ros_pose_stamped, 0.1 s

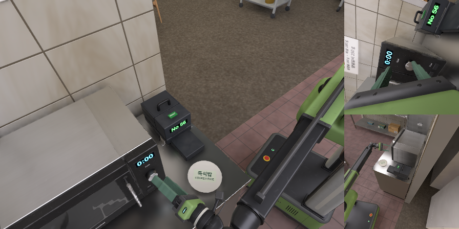R 336 890 1094, 100 -2 -2, -2 -50 -87, 66. Camera 60 1042 1749, 51 -44 -74, -72 -68 -10
pose: {position: {x: 0.3361, y: 0.8903, z: 1.0935}, orientation: {x: -0.614, y: 0.363, z: -0.610, w: 0.346}}
gripper: {position: 0.0660}

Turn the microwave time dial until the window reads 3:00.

pose: {position: {x: 0.3359, y: 0.8904, z: 1.0666}, orientation: {x: -0.613, y: 0.362, z: -0.611, w: 0.346}}
